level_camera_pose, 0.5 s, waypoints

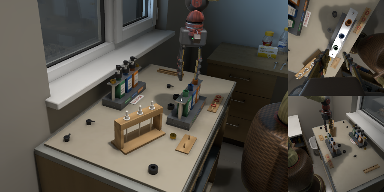R 189 424 1000, 0 100 0, 100 0 4, 50. Base. Camera 655, 2 47 88, 100 -3 0
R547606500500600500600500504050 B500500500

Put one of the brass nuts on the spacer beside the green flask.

R535624472500600500566500575046
